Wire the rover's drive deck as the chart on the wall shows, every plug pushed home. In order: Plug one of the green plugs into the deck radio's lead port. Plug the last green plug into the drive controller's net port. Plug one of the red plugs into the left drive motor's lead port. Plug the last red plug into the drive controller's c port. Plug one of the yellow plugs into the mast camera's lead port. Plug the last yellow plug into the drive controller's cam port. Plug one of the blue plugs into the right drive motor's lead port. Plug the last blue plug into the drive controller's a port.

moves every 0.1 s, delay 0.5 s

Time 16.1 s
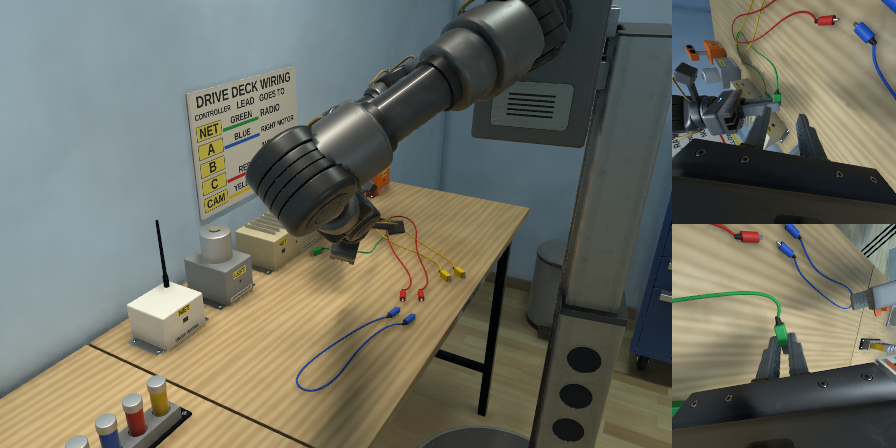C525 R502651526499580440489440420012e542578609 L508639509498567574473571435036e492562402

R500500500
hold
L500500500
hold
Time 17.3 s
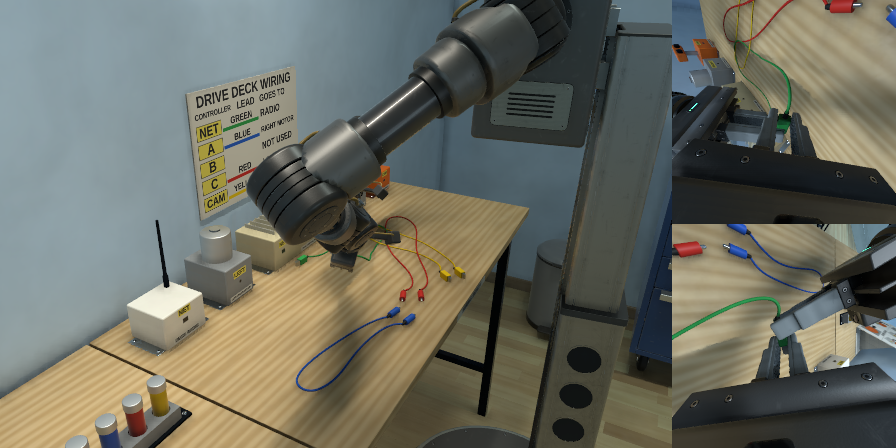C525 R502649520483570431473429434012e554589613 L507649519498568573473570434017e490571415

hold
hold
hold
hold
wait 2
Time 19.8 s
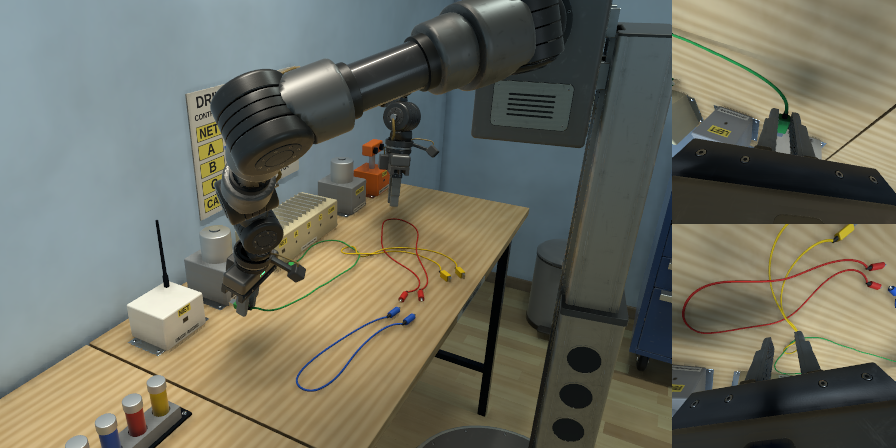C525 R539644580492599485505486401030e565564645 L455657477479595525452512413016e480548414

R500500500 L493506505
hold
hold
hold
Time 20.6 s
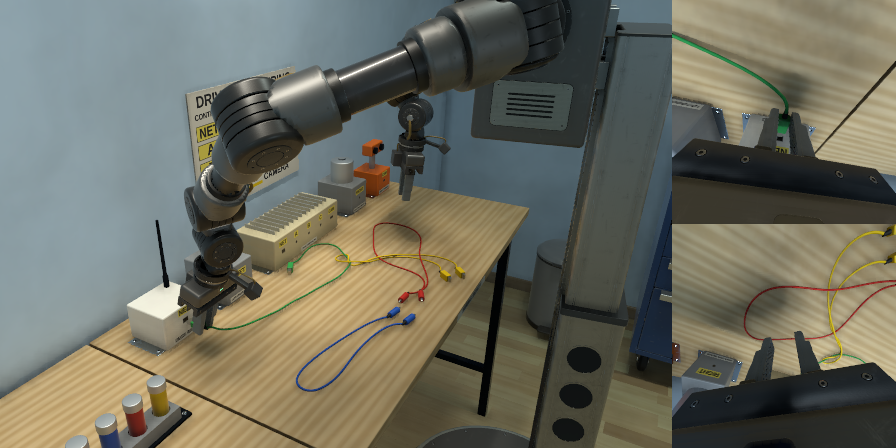C525 R546644591491600500512501401030e563555648 L437665475474595516449500414016e477553428

L495499503
L495500503
L494500503
L494500505
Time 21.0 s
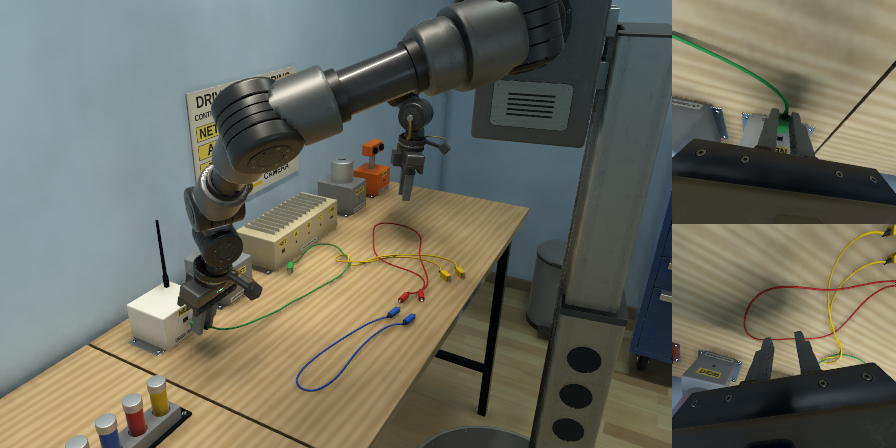C525 R546644591491600500512501401030e563555648 L436665476475595516449500414016e477553429

L493500505
L492500505
L492500505
L491500506
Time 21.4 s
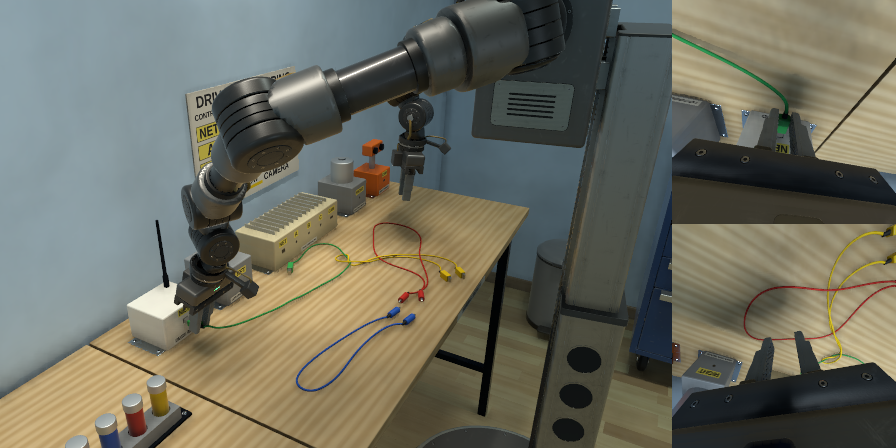C525 R546644591491600500512501401030e563555648 L435665476475595515449500414016e476553430

L489500507
L489500507
L499501501500500500500
L499501501501500501500
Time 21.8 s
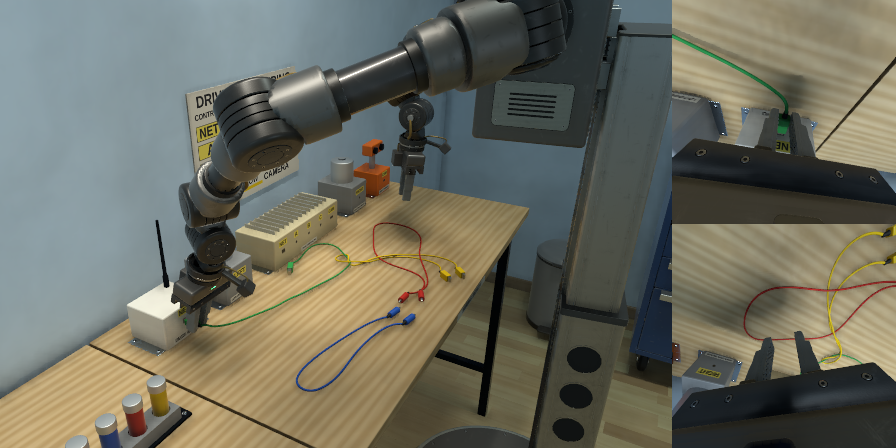C525 R547644591491600500512501401030e563555648 L433665477475596515449500414016e476554432

hold
hold
hold
hold
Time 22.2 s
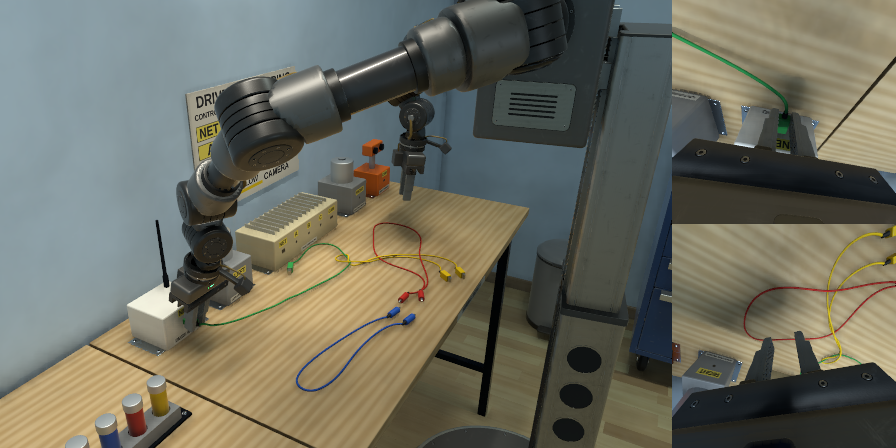C525 R547644591491600500512501401030e563555648 L433665477476596515449500414016e476554433

L500500501500500501500
L502500500
hold
hold
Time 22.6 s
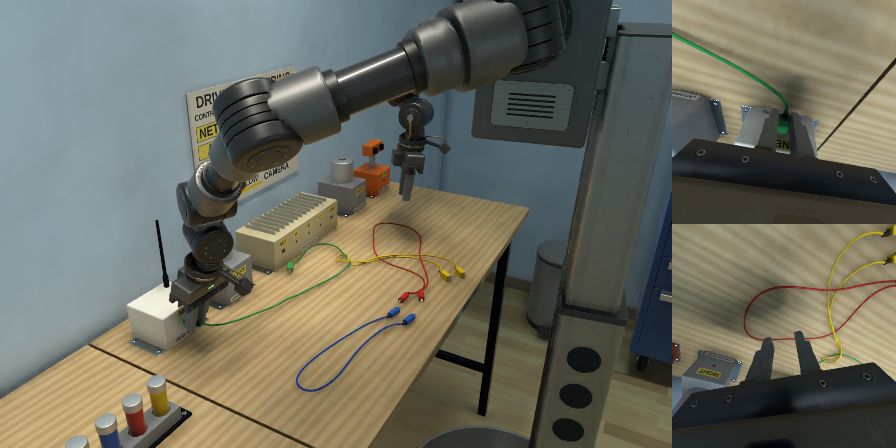C525 R547644591491600500512501401030e563555648 L433665477475596515449501414016e476554432

hold
hold
R499497484492501501506 L502500500500500500515
R498492466482503503500 L502500500500500500514
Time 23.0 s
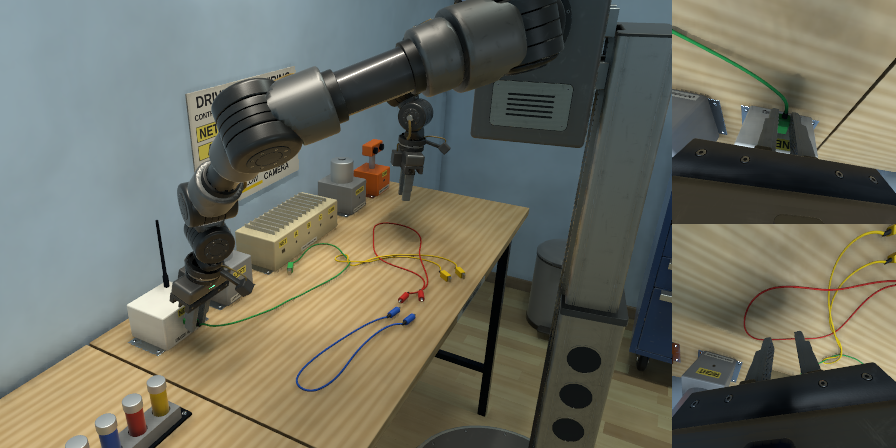C525 R546644591491600500512501401030e563555648 L433665477474596515450500414016e476554432

R497487447472505504500
R496483436465505506500 L502497499
R495481433462506506500 L505487497500500499500
R495480437464506506500e540525504 L512478494499500497500
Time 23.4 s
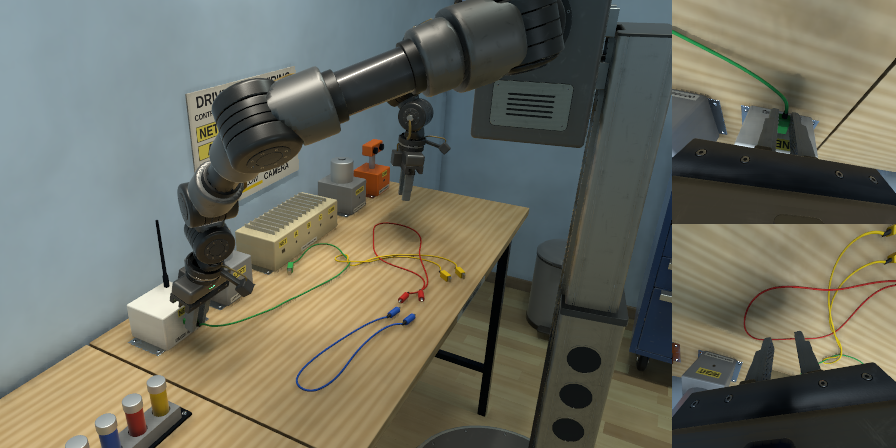C525 R546644591491600499512500401030e563555648 L433665478474595515450500414016e476554432

R495482450471505506500e529522499 L530476489494502490500
R496487464479504505500 L545481489491505484500
R498493482488502503500 L543488512494511488500e494488512
R499497493 L534494541499517496500e493494526
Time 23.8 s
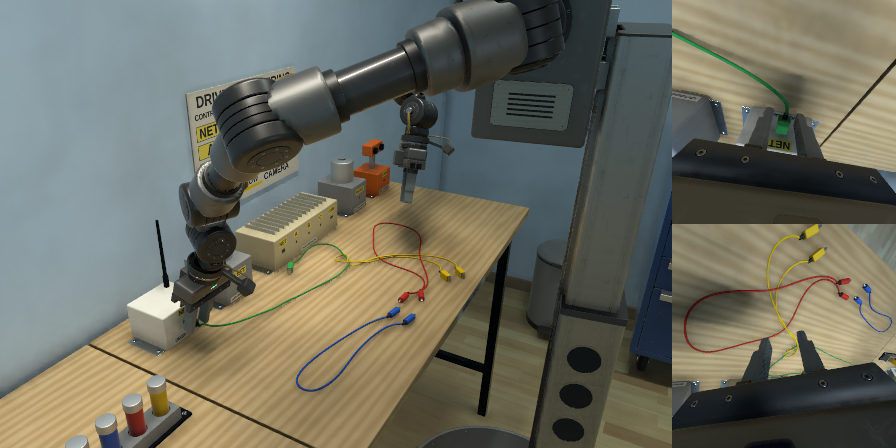C525 R545638565483588456506456410036e579563653 L434663477475596515450500414030e476552430

L527498560503521501500
L524498564505522502500
L523498564506522503500e497505536
L523498564506522504500e498504539
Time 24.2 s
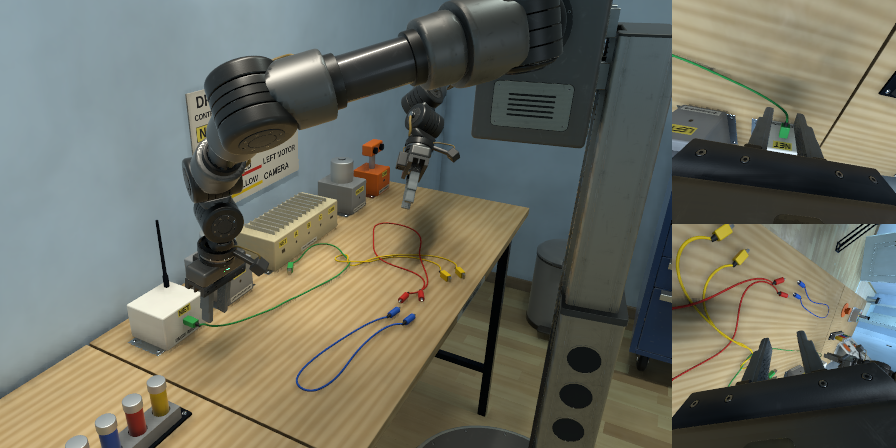C525 R543633550476570433505432427036e587570652 L448655476490599509444501417030e475545428

L523498563506522504500e500505540
L523498564506522504500e502506540
L523498564506522504500e504505543
L523499562506522503500e506506543
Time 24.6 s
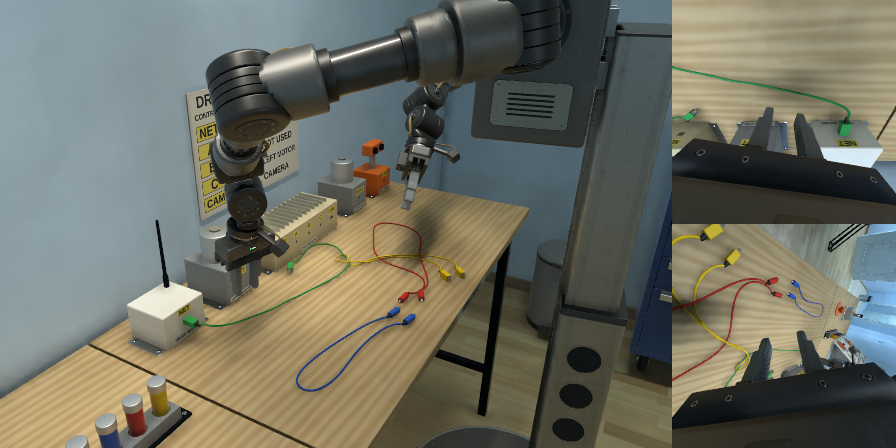C525 R543633550476569432505431428036e587570652 L457655497491598515424503435030e473545438

L521505556505519503500e509510541
L518512545504516503500e510513535
L512519528503510502500e510517524
L503521511e508517511
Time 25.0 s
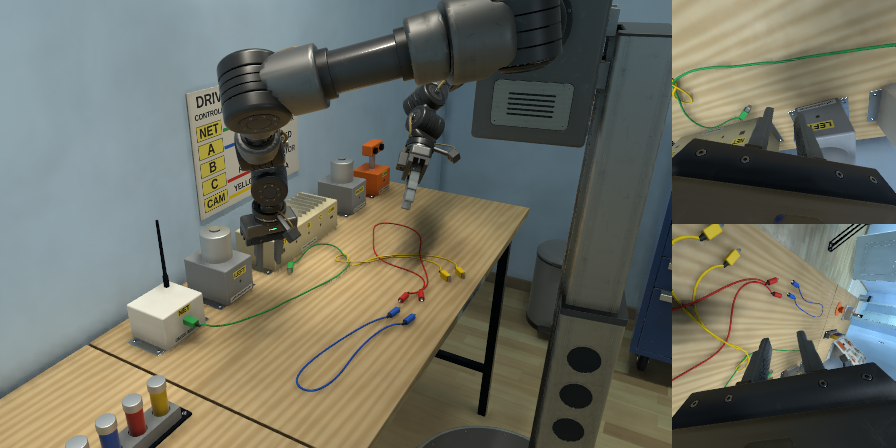C525 R543633550476569432505431428036e587570652 L466654523492596526408503461030e473547454

L500515500e505511503
hold
L500500499
hold
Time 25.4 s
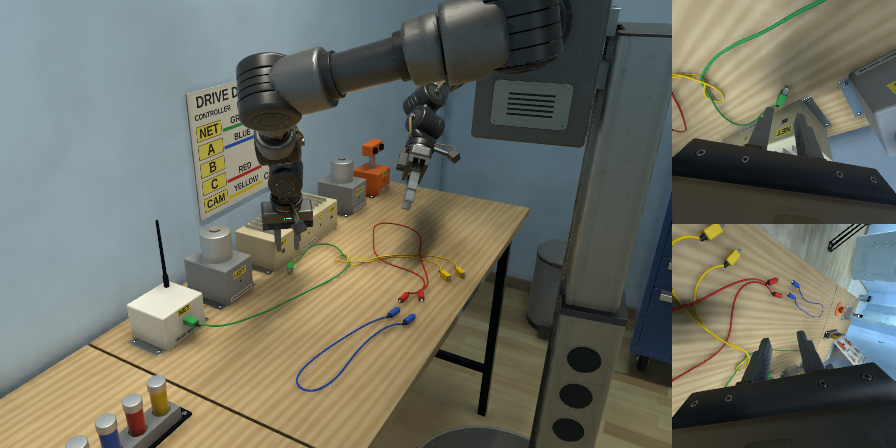C525 R543633550476569432505431428036e587570652 L474658545496594534401500487030e477553473

hold
L500508500500500500496
L500516500
L500519499
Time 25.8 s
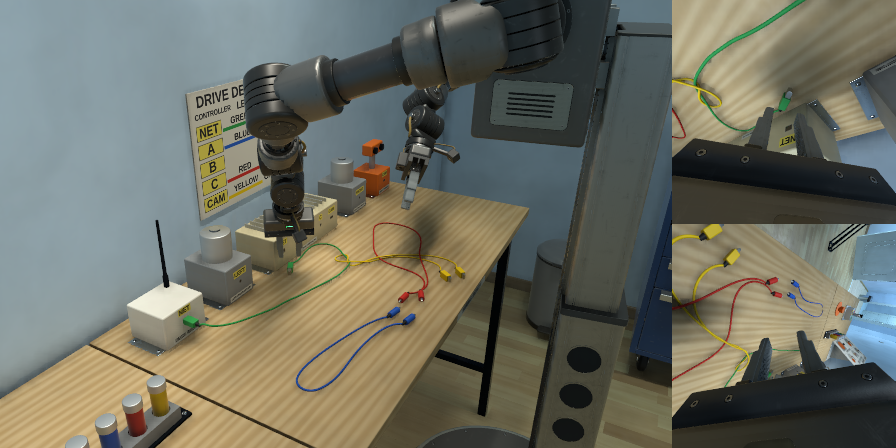C525 R543633550476569432505431428036e587570652 L474662545496594534401500488030e478555474

L500515500
L500512500
L501511500
L500511499e505513499
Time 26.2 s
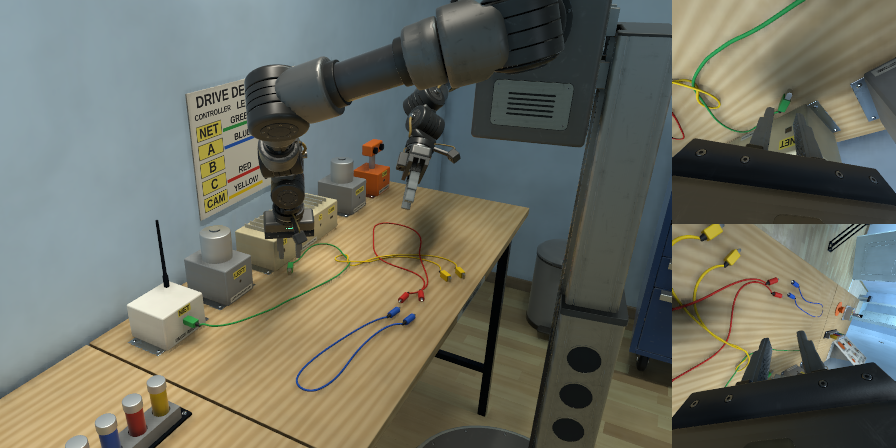C525 R543633550476569432505431428036e587570652 L474665545496594534401500488026e479558475

L500511500e506515498
L500507499500499500500e504509498
hold
L500500500
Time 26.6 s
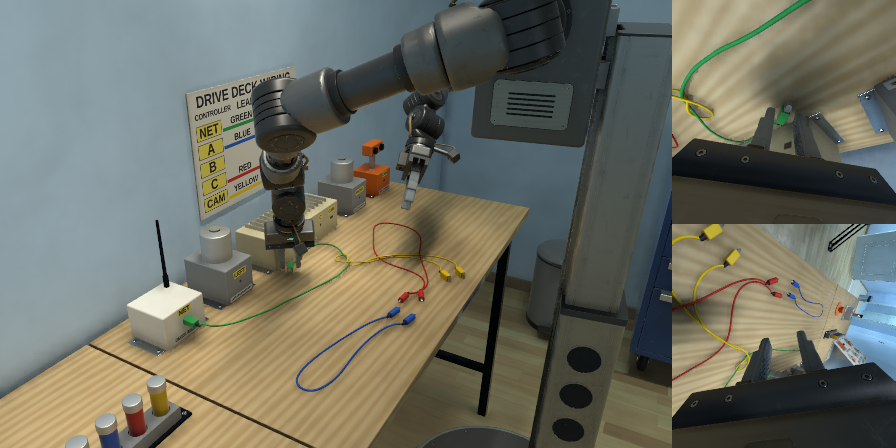C525 R543633550476569432505431428036e587570652 L474671545496594534401500488026e481562476

hold
hold
L500500500500500500474
hold
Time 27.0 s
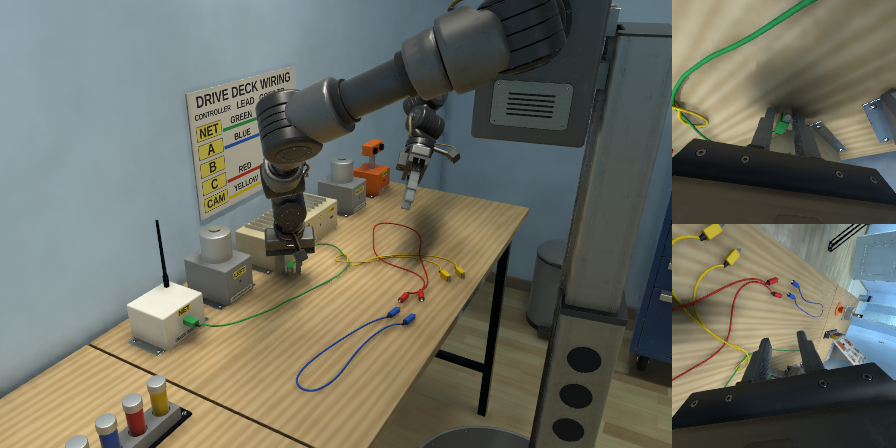C525 R543633550476569432505431428036e587570652 L474674545496594534401500487026e483566476

hold
hold
hold
hold
hold
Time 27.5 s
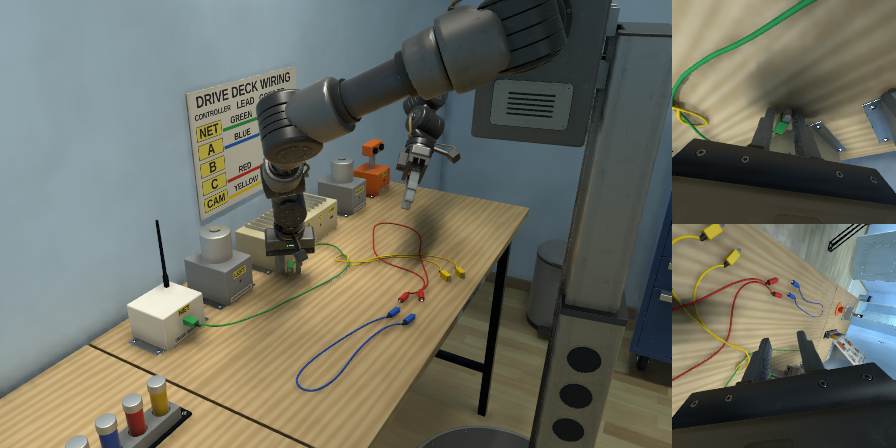C525 R543633550476569432505431428036e588570652 L474674545496594534401500487026e483566476

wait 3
L500493500
L500480500
L504469496501505503500
L512465490502514507500
L521471484503523511500e484473477
L527481480504529514500e489485473
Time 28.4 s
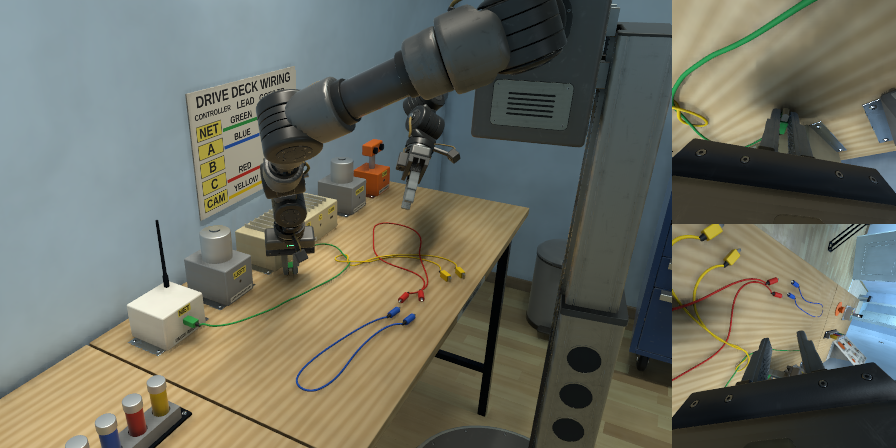C525 R543633550476569432505431428036e588570652 L474674545496594534401500487012e483566475

L530489478505532515500e494498466
R500500500 L531492477505532515500e498507461
R497502494 L531492477506533515500e500509460
R492505484 L532492478508533515500e503512455
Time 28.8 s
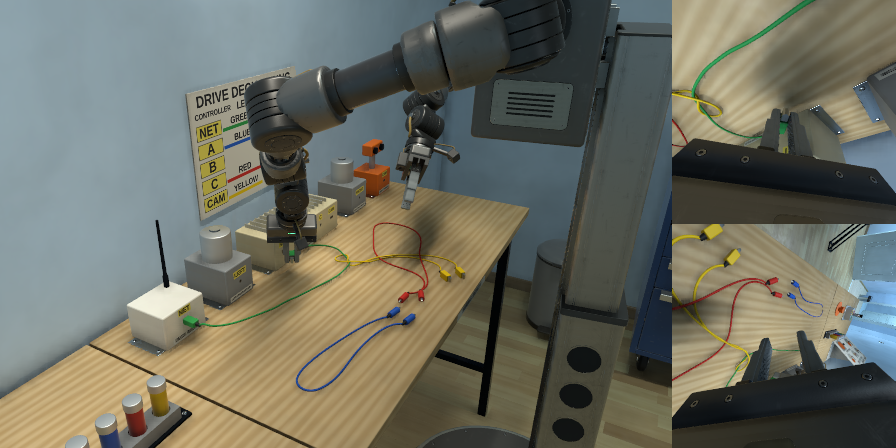C525 R543633550476569432505431428036e587570652 L477662543494593536400494499012e477556468

R485508473 L532491479510533513500e508516449
R479511463 L532491478512533511500e511516446
R475513456 L532491478514533509500e512512451
R474515452 L534490478515533508500e514511453
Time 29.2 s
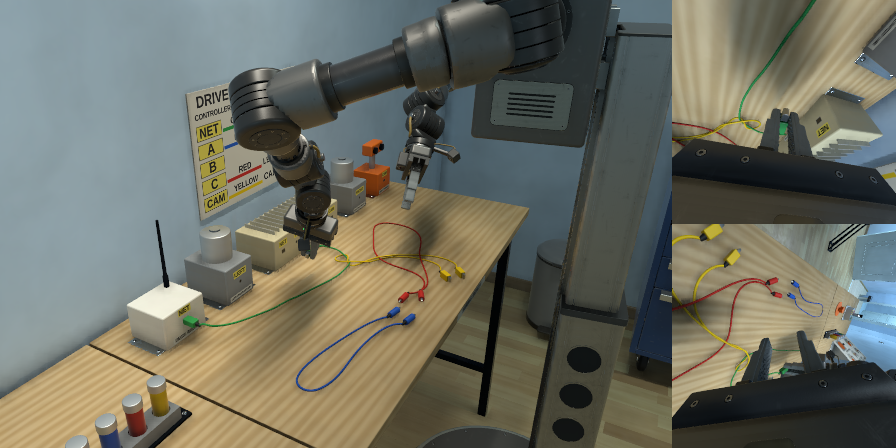C525 R543633550476569432505431428036e587570652 L489657534492589545413472540012e475556454

R476514456500500500500 L533490479515531508500
R481513463 L531491480514530507500
R486513472 L527493484512525506500
R490514479 L520494488509519504500e507502484
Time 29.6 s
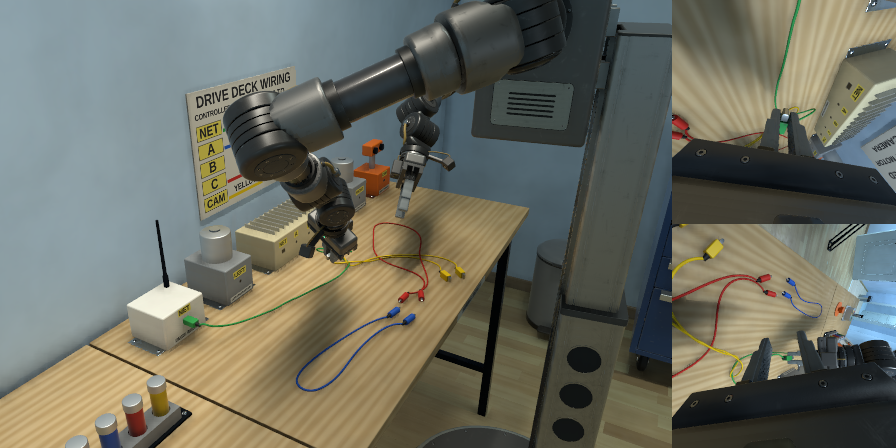C525 R536636538476569432505431428036e574578641 L502653526501581559445451568012e479562434

R493515483 L513497492505512502500e507504487
R494514485
R496510488 L501500499
L500500500500500500500
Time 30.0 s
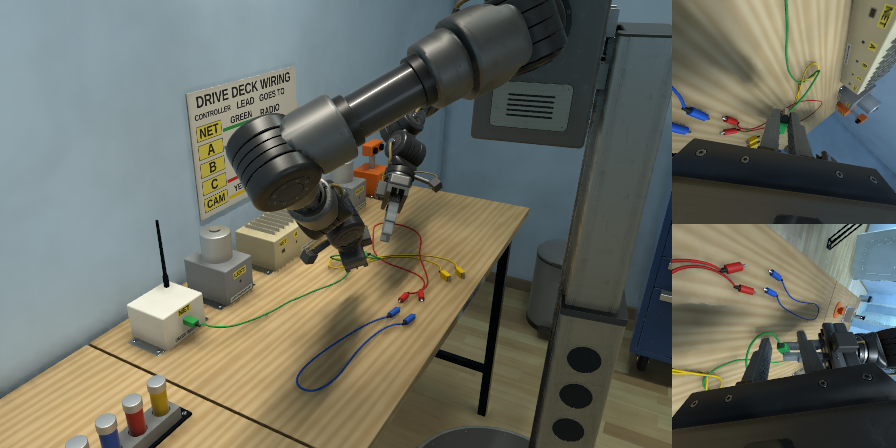C525 R527642521476569432505431428036e564586627 L515649517521569569482433572012e483563421

hold
R500500501
hold
R500500500500500500464
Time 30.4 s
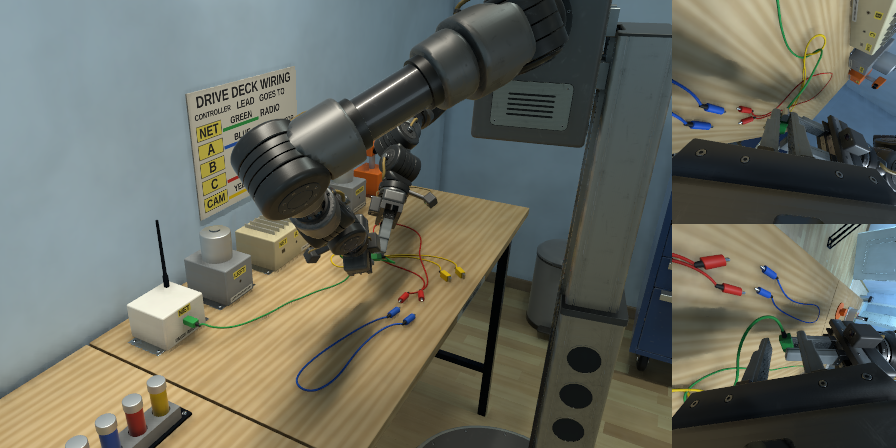C525 R524648514476569432505431428036e562590620 L520648514529565570494428569012e485564418

hold
hold
hold
hold
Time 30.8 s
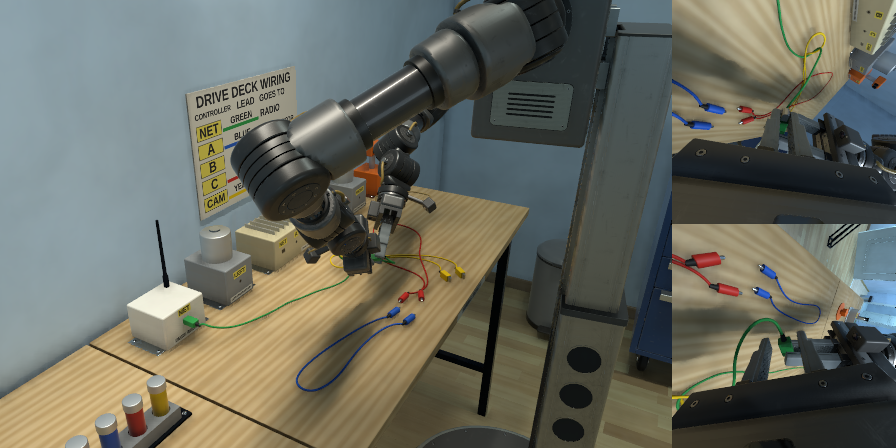C525 R524649513476569432505431428036e562590620 L520648514529565570494428569012e485564418

L500499500
hold
hold
L500499500500500500518
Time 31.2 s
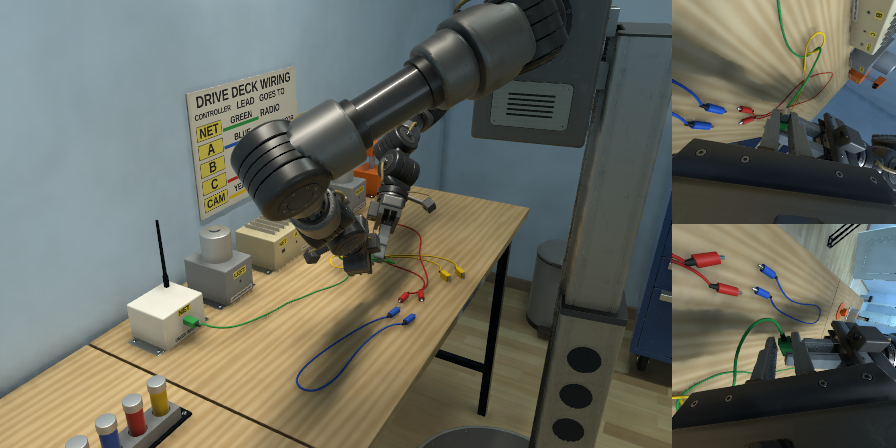C525 R524648513476569432505431428017e562590620 L520648514529565570494428569012e485564418

hold
hold
hold
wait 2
L498495495
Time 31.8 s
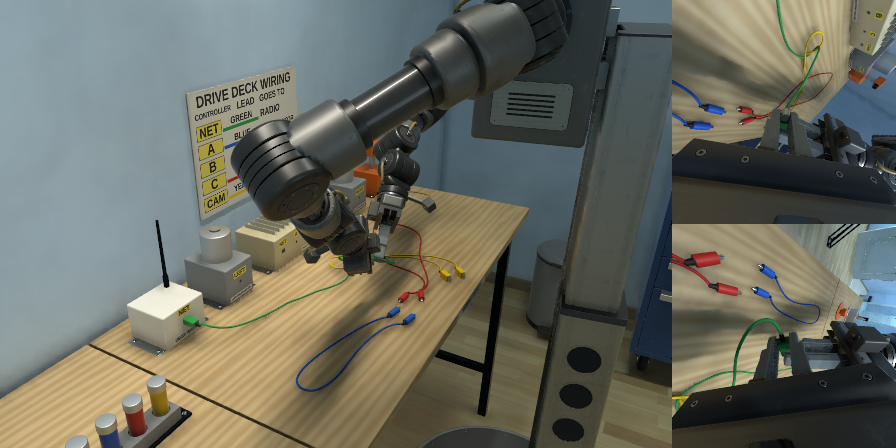C525 R524649513476569432505431428016e562590620 L520648515529565570494428569020e485564418

L494487486
R495502504503502499500 L490482477498494499500
R484507511509507498500e485492495 L486482473494483498500
R471512521517513496500 L485488475490472496500
R461517530524518494500 L486496480488465495500e510497480
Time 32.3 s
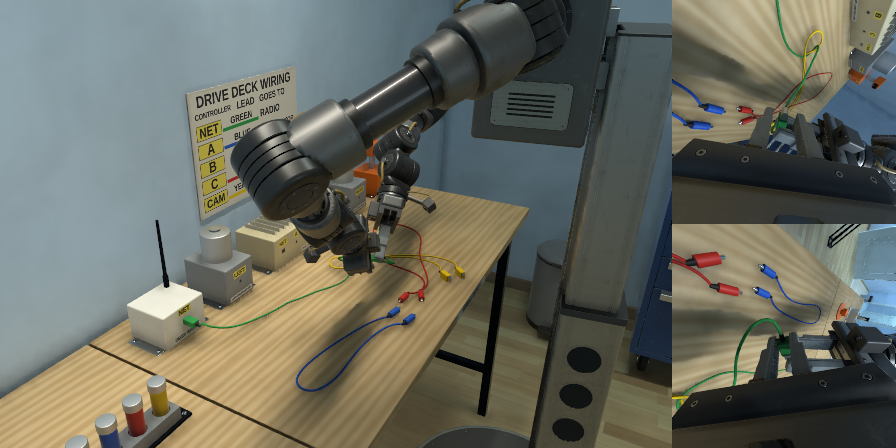C525 R524649513476569432505431428016e562590620 L520648514529565570494428570030e485564417

R455519536528520493500 L488502484487461495500e506504492
R450519540530522493500 L488504485486460495500
R451517540530522494500e465491445 L489504485486461494500
R456515536528520494500 L490503485487463494500
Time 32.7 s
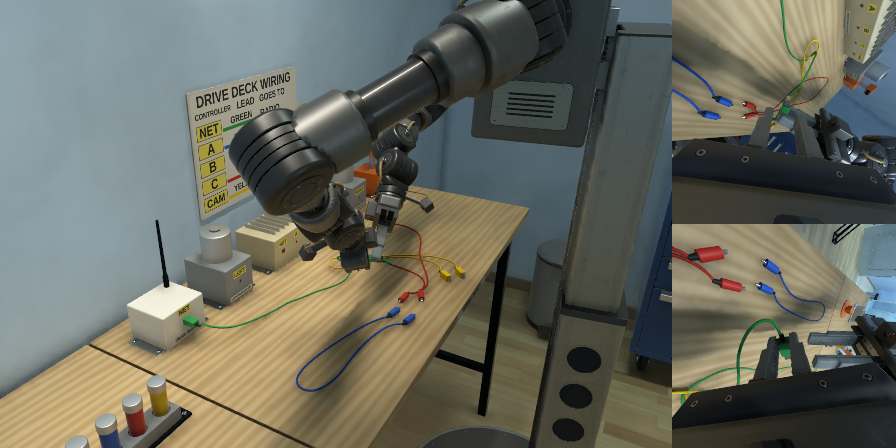C525 R522650515474573436501434425016e560589619 L516642507523568570486431571030e486558408

R464513532524517495500 L492503486488466494500
R470508525516512497500 L494503488491470494500
R476506519509506498500 L495503490493472493500e474485550
R479505516505503499500 L495503490494473492500e475482554
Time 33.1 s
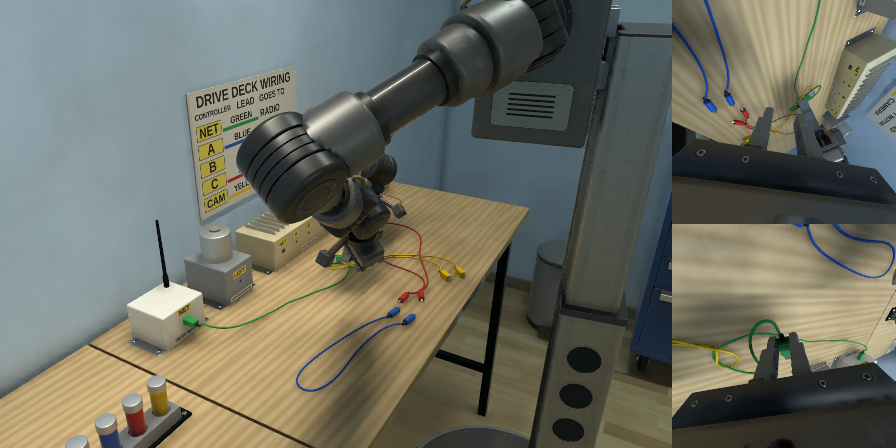C525 R502658530469593479471470409016e541582602 L510642498490581558441448562030e489559405

R481505514e499500493 L494502488495471490500e480483551
R482505512e501502497 L494503485495467488500e486490537
R487504508 L494503484496464485500e493490525
R493501503500500501500 L494503484496461484500e493488515
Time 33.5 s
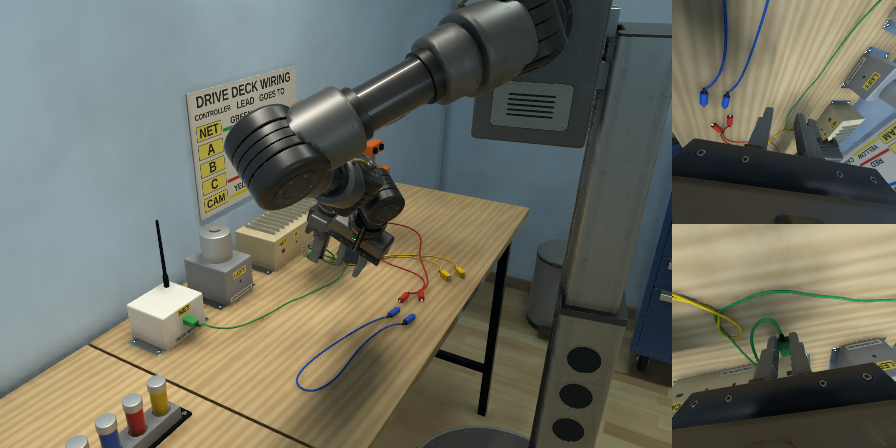C525 R489663541474596510452496412016e535579587 L507643493477588540416461538030e483557415

L495503484496462484500e495486507
L496502485496464486500e496488499
L497501489497470488500e499491495
L499501492498478491500e500494493
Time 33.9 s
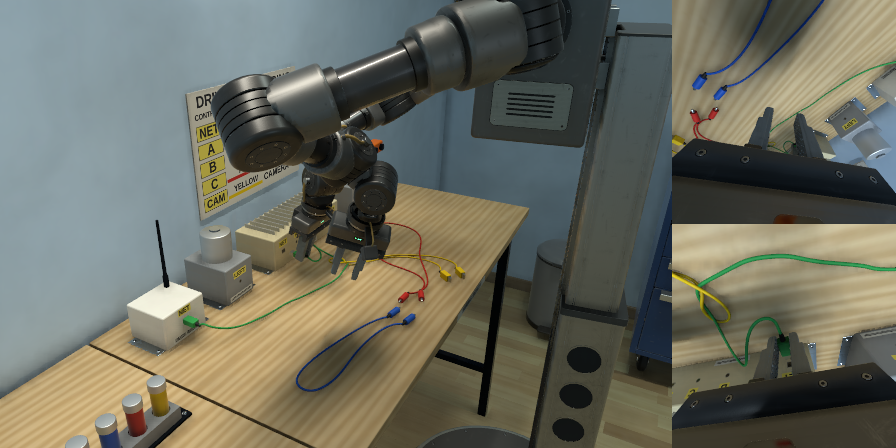C525 R481665547475596515450501413016e534578583 L505643489476594525403475502030e476552431

L500501495499488495500e500497495
L500500498500495498500
L500500500
hold
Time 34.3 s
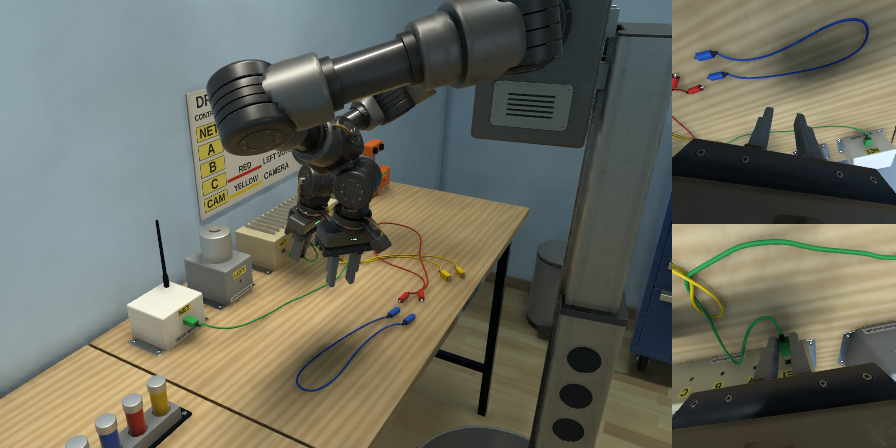C525 R479665547475596515450500413016e534578583 L503645482487599511412494453030e474548433

hold
hold
R499499501
R497499502
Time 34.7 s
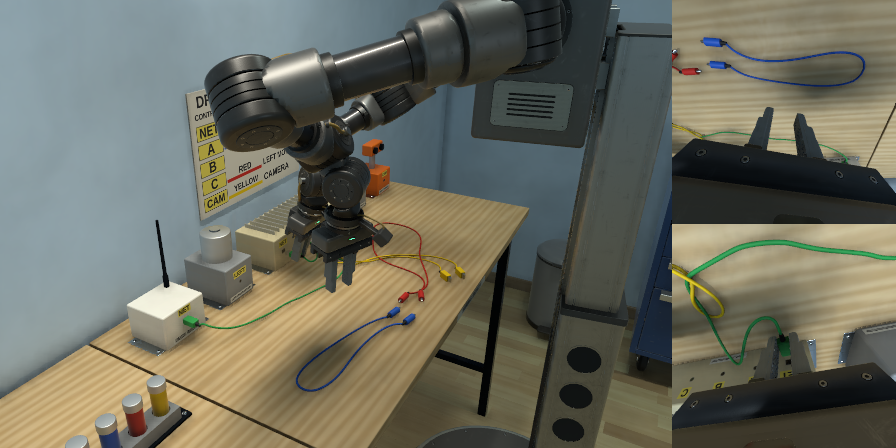C525 R479665547475596515450500413016e534578583 L503645480494599508424500435030e474546431

R495499503
R495500503
R495500504
R495500503
R495500503
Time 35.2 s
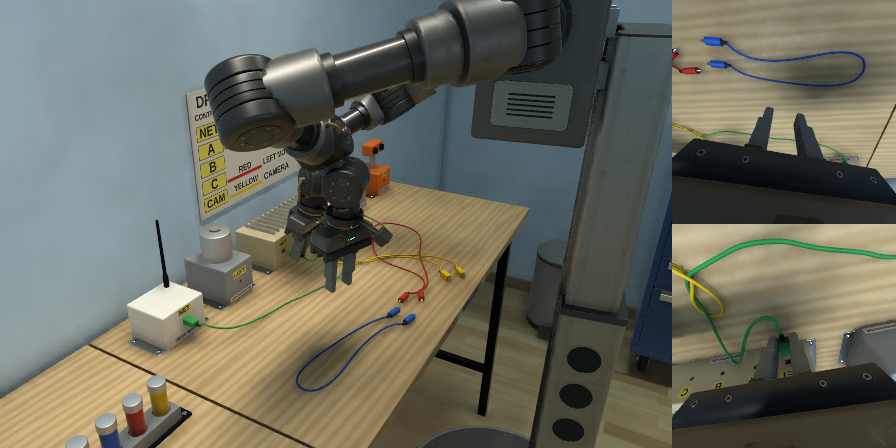C525 R478665548475596515450500413016e533578583 L503645480494599508424500435030e474546431

R494500504
R493500504
R493500504
R492500505
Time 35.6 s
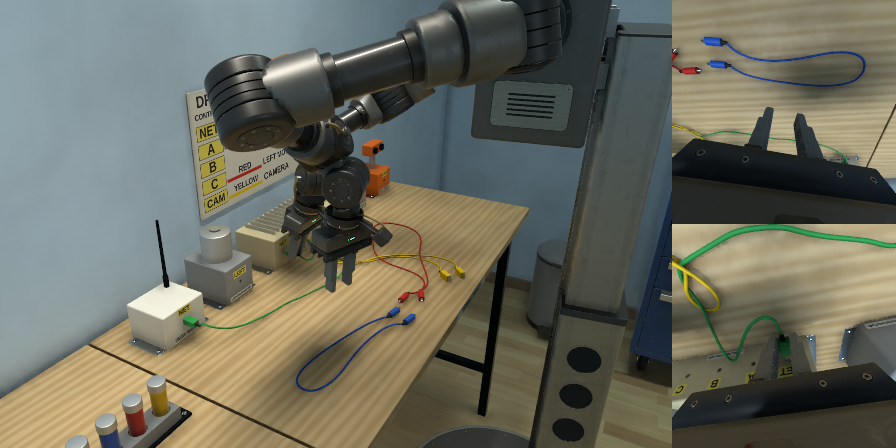C525 R476665549475596515450500413016e533577583 L503645480494599508424500435030e474546431

R490500506
R489500507
R490500506
R499501501
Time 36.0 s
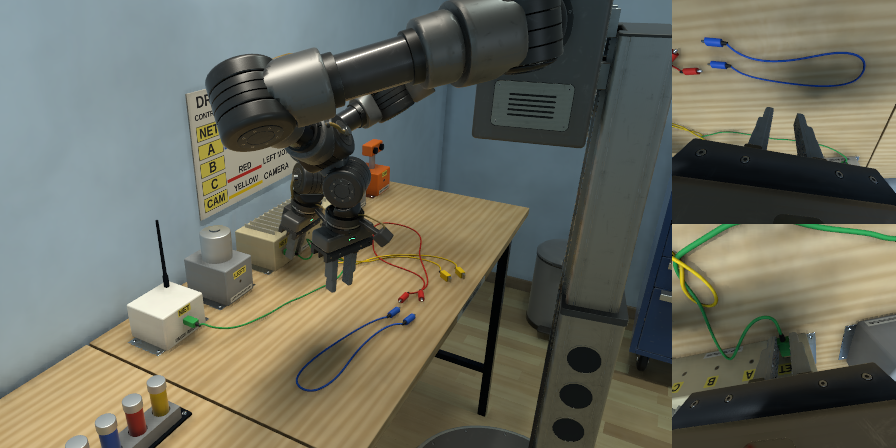C525 R475665550475596515450500413016e532576582 L503645480493599508424500435030e474546431

hold
R499500501500500500500
R499500501
R499500501500500500500
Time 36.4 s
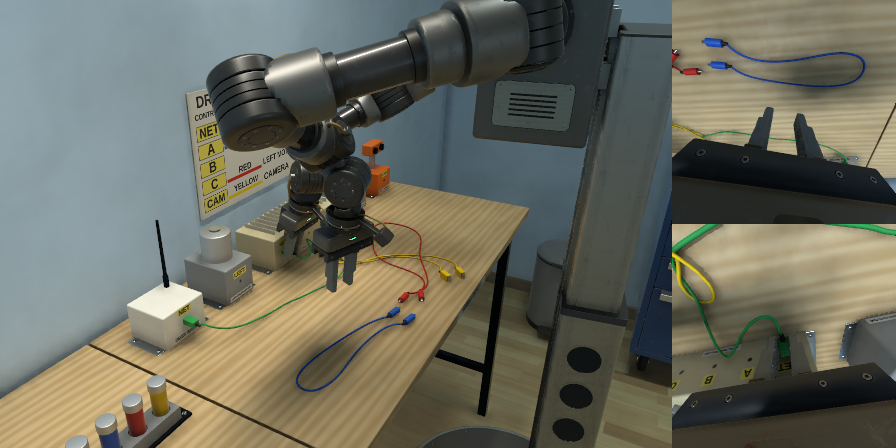C525 R474665550476596514450500413016e532576581 L504645480493599508424500435030e474546431

hold
R499500501501501501500
R501500500
R502500499
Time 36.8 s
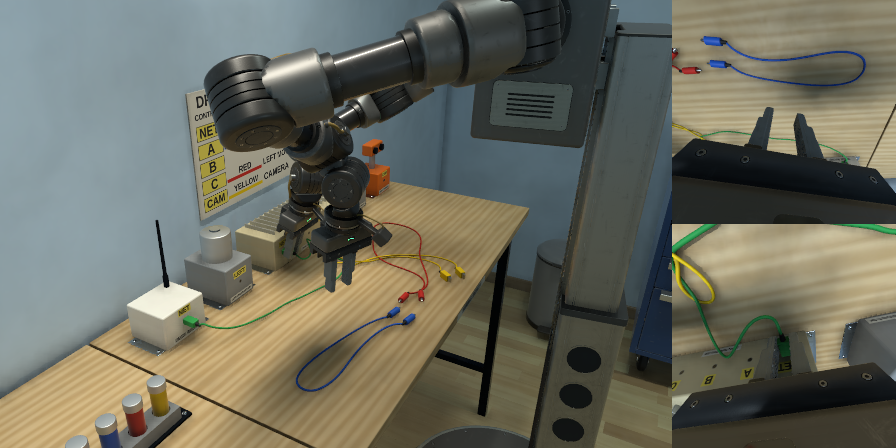C525 R474665550476596514450500413016e532576582 L503645480494599508424500435030e474546431

hold
hold
hold
R502500499500500500515 L504497494505494499506
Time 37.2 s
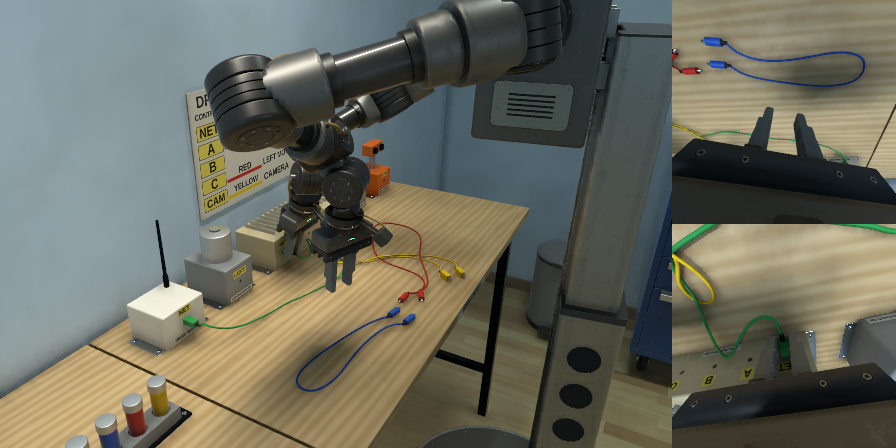C525 R474665550475596515450500414016e532576582 L503645480494599508424500435030e474546431

R502500499500500500514 L508495488511487498500
L512493480517480497500
R502497498 L515491476521475497500
R506487496499500499500 L515488473524472496500
R514477492498500496500 L515487472526470496500
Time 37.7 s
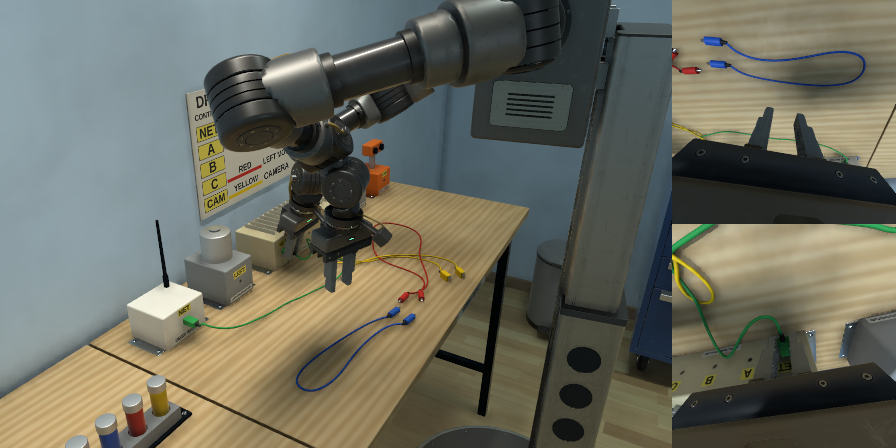C525 R474665550475595515450500414016e533577582 L503645480494599508424501435030e475546428

R531476483494498489500 L513485471526469497500
R546481473491493483500e498497498 L512484470526469497500
R554488467493481483500e495492500 L510485471524471498500
R554493466496468487500e491485500 L508487473521475499500
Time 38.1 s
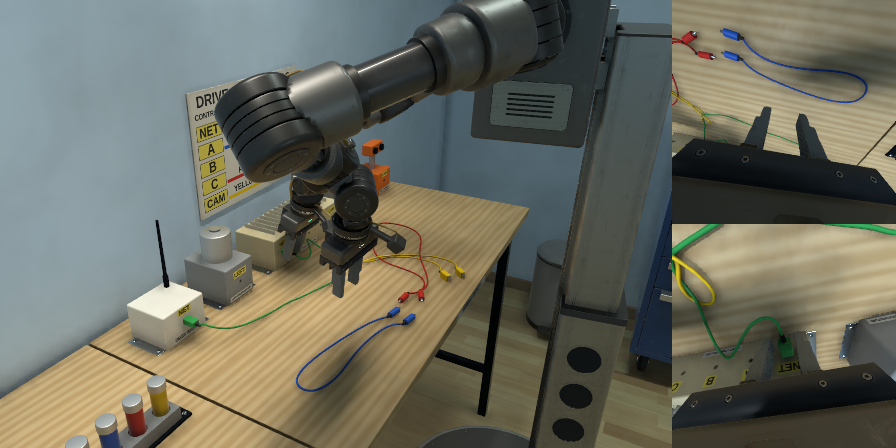C525 R475665550475595515450500414030e533577582 L507642474493596526442518420036e486549403

R553497467499459491500e487479497 L505491478517480499500
R551499469500457493500e484473490 L503493485512486499500
R551499469500456493500e482469480 L502496493507493500500
R552498470501456493500e484470472 L501498497503497500500
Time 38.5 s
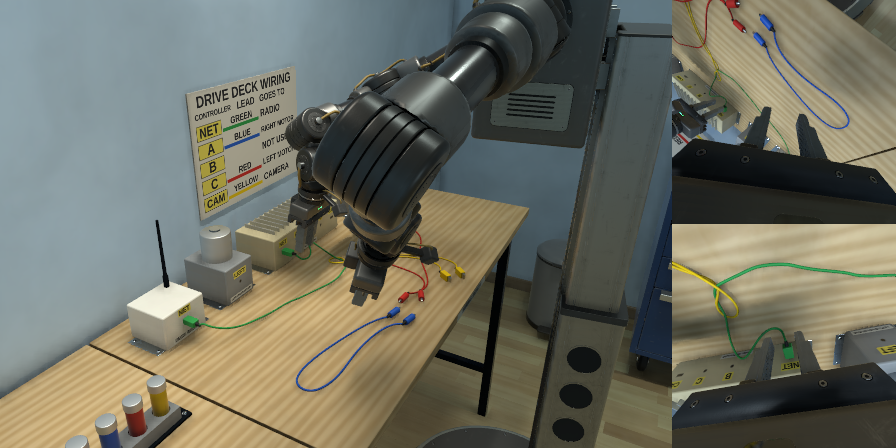C525 R488656542489599506456500410030e532575584 L514636461480581555484553416036e520544369

R553498471502455493500e490482465
R551500472503456494500
R546506473503460494500
R538512478502467495500
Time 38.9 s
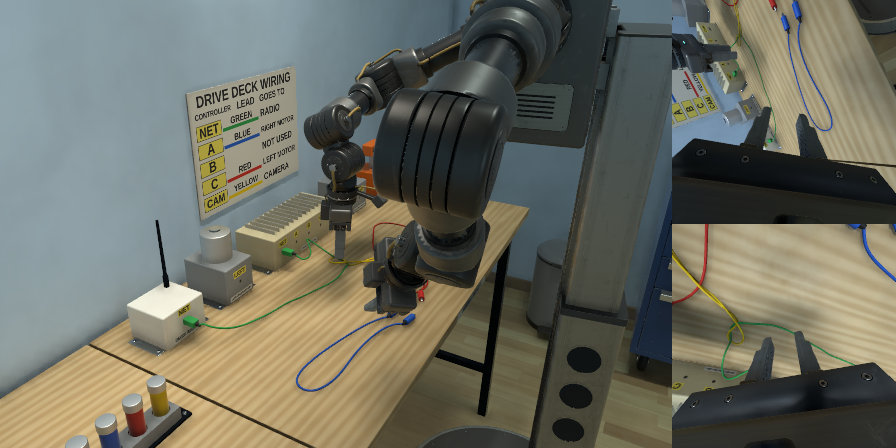C525 R506655530497600501502501400030e528568583 L516633454467570563504568427036e525542366

R523519487501480497500
R510521495
R501515500500498500500
Re504507501
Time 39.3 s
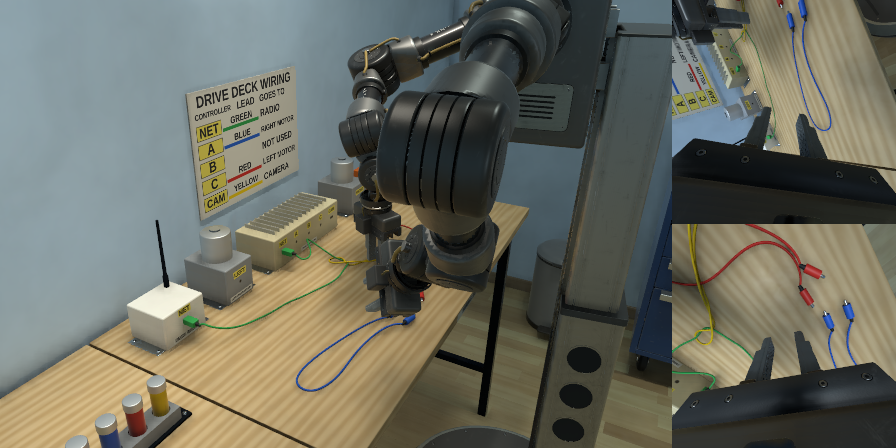C525 R527654518504600504559501419030e524561570 L516633453465568564506570429036e526542366

hold
hold
R501500500
hold
